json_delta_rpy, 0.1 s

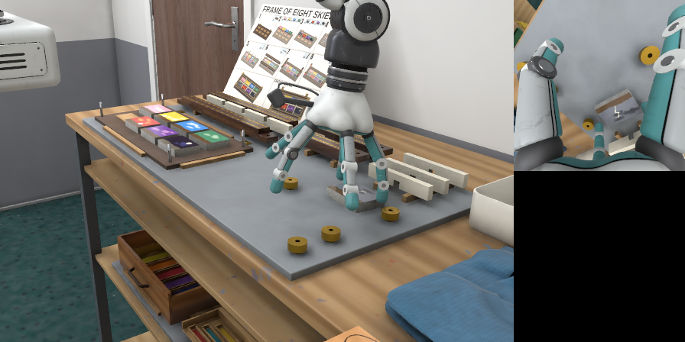R 501 -270 54, -18 2 -98, 98 -9 -18, 158, tips 0 -87 147, 113 -37 129, 52 71 147, -51 70 147, -109 -35 133. Base. Camera -13 -855 369, 51 78 -36, 83 -55 0

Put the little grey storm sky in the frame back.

{"arm": {"position": {"x": 0.4, "y": -0.2, "z": 1.4}, "grip": 0.92, "thumb": {"thumb_x": 0.0, "thumb_y": 3.2, "thumb_z": 0.0}, "middle": {"middle_x": -2.1, "middle_y": -3.2, "middle_z": 0.0}, "ring": {"ring_x": 2.2, "ring_y": -3.2, "ring_z": 0.0}}}
